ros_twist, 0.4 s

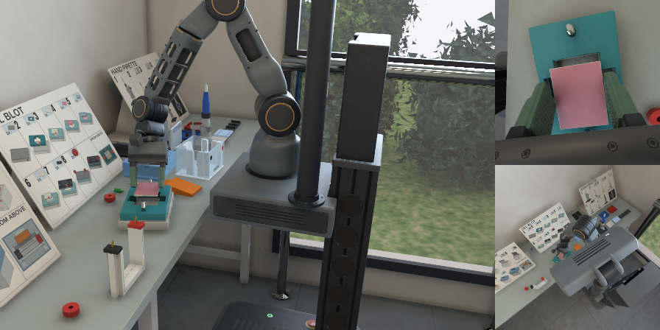R 343 208 88, -15 47 -87, 94 33 1, 57. Base. Camera -199 1250 605, 24 -90 -37, -96 -27 4

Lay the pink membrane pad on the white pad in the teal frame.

twist: {linear: {x: 0.001, y: 0.001, z: -0.015}, angular: {x: 0.00, y: 0.00, z: 0.00}}
gripper: {position: 0.054}
cmd_vel: {linear: {x: 0.000, y: 0.000}, angular: {z: 0.000}}
